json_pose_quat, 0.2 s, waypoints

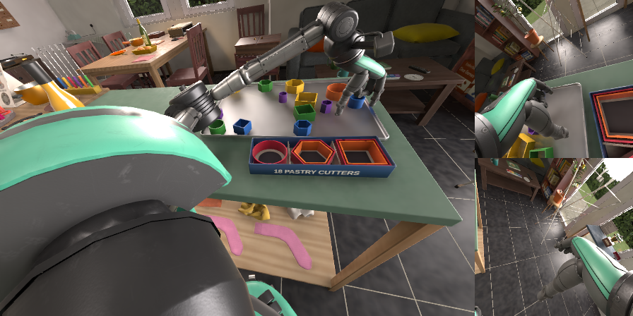R 461 -259 366, -1 0 -100, 100 0 -1, 96, tips 15 -12 123, 21 106 124, 4 106 125, -13 107 122, -28 104 102. L 585 267 83, -2 -2 -100, -94 33 1, 58, tips 15 3 124, 15 -97 125, 7 -44 74, -10 -40 66, -21 -39 60. Base. Head 57 40. Camera 119 71 353, 30 64 -70, 83 -54 -14
{"right": {"position": [0.461, -0.259, 0.366], "rotation": [0.001, -0.707, -0.707, 0.003], "gripper": 0.096, "thumb": [0.015, -0.012, 0.123], "index": [0.021, 0.106, 0.124], "middle": [0.004, 0.106, 0.125], "ring": [-0.013, 0.107, 0.122], "little": [-0.028, 0.104, 0.102]}, "left": {"position": [0.585, 0.267, 0.083], "rotation": [0.011, 0.580, -0.815, 0.002], "gripper": 0.058, "thumb": [0.015, 0.003, 0.124], "index": [0.015, -0.097, 0.125], "middle": [0.007, -0.044, 0.074], "ring": [-0.010, -0.040, 0.066], "little": [-0.021, -0.039, 0.060]}, "base": [0.000, 0.000, 0.000], "head": [0.995, 0.696]}

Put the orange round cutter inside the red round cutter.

{"right": {"position": [0.462, -0.259, 0.366]}, "left": {"position": [0.614, 0.294, 0.083], "rotation": [0.007, 0.641, -0.767, 0.001], "ring": [-0.010, -0.040, 0.065], "little": [-0.021, -0.039, 0.059]}, "head": [0.993, 0.695]}
